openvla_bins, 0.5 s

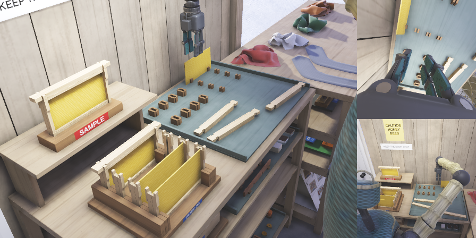R 59 -277 1417, 6 84 54, 80 28 -52, 34. Base. Camera 1614, -5 -84 -55

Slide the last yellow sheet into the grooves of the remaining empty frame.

146 81 212 128 128 128 77 128 128 128
